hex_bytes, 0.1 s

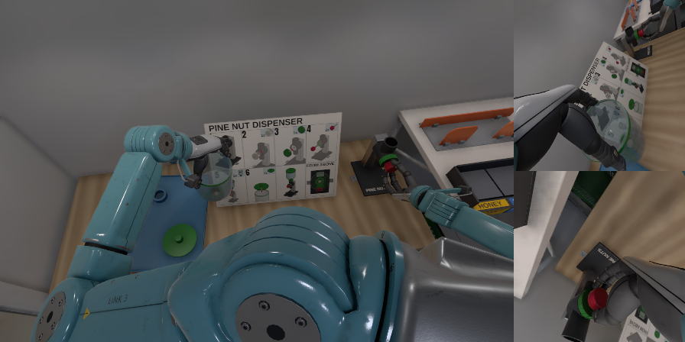R 398 700 463, -13 1 99, -16 99 -3, 32, tips -1 21 122, 22 64 124, 4 70 124. L -128 572 386, 0 100 0, -58 0 -82, 96, tips 15 13 123, 21 -105 124, 4 -100 126. Base. Camera 836, -2 84 55, 100 3 0

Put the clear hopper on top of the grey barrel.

7FE7F97EC8097FE7D67EB85D7D881A7F385C80E80082680D8008008008008008001D2800800800800800800800800800800800800
